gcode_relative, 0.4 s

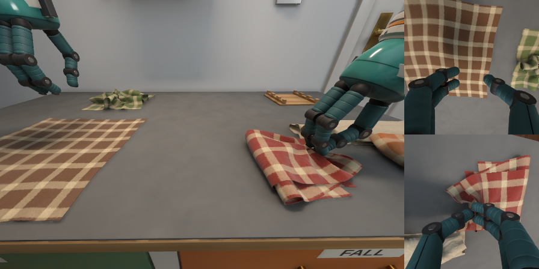R 387 -199 202, -2 31 -95, -10 95 31, 0, tips 0 -6 142, 12 8 145, -12 8 145. L 485 279 283, 0 1 -100, 100 1 1, 40, tips 0 29 145, 12 -28 147, -12 -28 147. Base. Head 0 30. Camera 189 0 336, 87 0 -50, 0 -100 0

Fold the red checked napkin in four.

T1 G91 G1 X0.8 Y-14.9 Z-0.2 A-11.7 B-1.0 C0.0 S31.7
T1 M100 (thumb) 0.0 -8.3 0.2
T1 M100 (index) 0.0 7.9 -0.5
T1 M100 (middle) 0.0 15.1 0.4
